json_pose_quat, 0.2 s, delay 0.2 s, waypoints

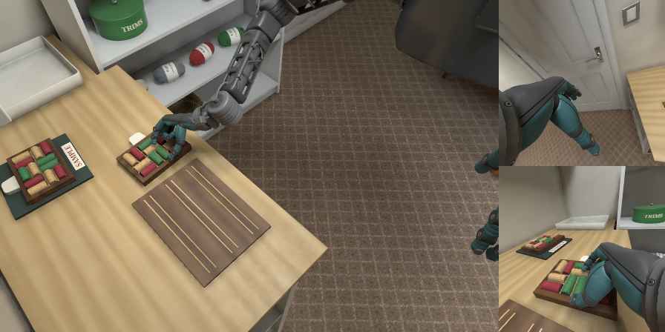R 414 -606 42, 64 -20 -74, -18 -98 10, 37, tips 15 11 124, 15 81 125, 7 44 69, -10 41 62. L 493 54 454, 5 -11 -99, -98 -19 -3, 96, tips 15 12 123, 21 -106 124, 4 -106 125, -13 -107 122. Base. Camera 808 -76 817, -49 -30 -82, -52 85 -1
{"right": {"position": [0.414, -0.606, 0.042], "rotation": [0.081, 0.931, -0.067, 0.348], "gripper": 0.037, "thumb": [0.015, 0.011, 0.124], "index": [0.015, 0.081, 0.125], "middle": [0.007, 0.044, 0.069], "ring": [-0.010, 0.041, 0.062]}, "left": {"position": [0.493, 0.054, 0.454], "rotation": [0.026, 0.769, -0.636, 0.055], "gripper": 0.096, "thumb": [0.015, 0.012, 0.123], "index": [0.021, -0.106, 0.124], "middle": [0.004, -0.106, 0.125], "ring": [-0.013, -0.107, 0.122]}, "base": [0.000, 0.000, 0.000]}

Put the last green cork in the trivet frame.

{"right": {"position": [0.397, -0.616, 0.082], "gripper": 0.036, "thumb": [0.015, 0.012, 0.124], "index": [0.015, 0.082, 0.125], "middle": [0.007, 0.044, 0.074], "ring": [-0.010, 0.041, 0.065]}}
